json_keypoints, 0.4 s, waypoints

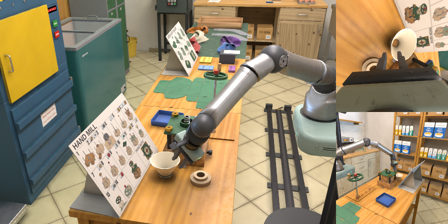R 592 437 100, 42 -26 -87, 72 -49 49, 30. Base. Camera 382 1473 851, 20 -87 -46, -98 -22 -2
{"arm": {"points": [541.1, 468.6, 204.3, 573.8, 449.6, 87.7, 609.3, 425.1, 112.3]}, "base": [0.0, 0.0, 0.000]}

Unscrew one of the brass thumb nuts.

{"arm": {"points": [545.9, 426.6, 266.0, 578.2, 422.4, 147.6, 597.9, 378.0, 165.9]}, "base": [0.0, -0.1, 0.000]}
